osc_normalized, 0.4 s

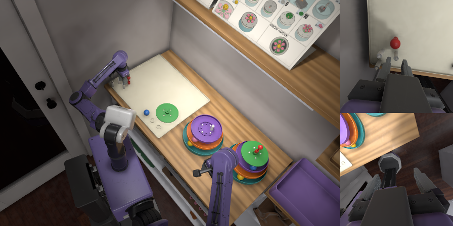R 370 -206 366, 0 0 -100, 0 -100 0, 94. L 270 642 81, 0 0 -100, 26 -97 0, 31. Base. Camera 5 -383 1367, 29 45 -84, 90 -43 8

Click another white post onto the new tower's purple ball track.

[0.000, 0.000, 0.000, 0.000, 0.000, 0.000, -1.00, 0.004, 0.003, -0.055, 0.000, 0.000, 0.000, 0.35, 0.000, 0.000, 0.000]
